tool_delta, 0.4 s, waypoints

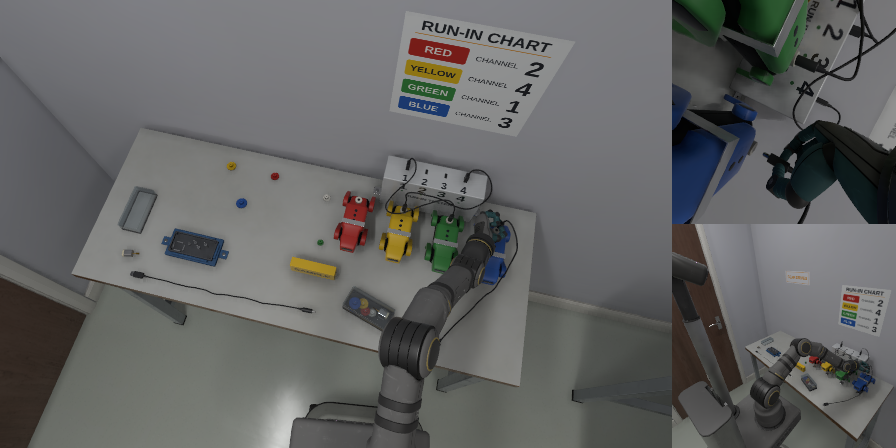R 412 1104 460, 87 42 26, -28 -2 96, 2, tips 16 29 90, 16 47 92, 5 38 53. Base. Camera 1245, 0 92 38, 100 0 0

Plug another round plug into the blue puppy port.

R505500501500494500498t500507497i501494497m500500500 B500500500
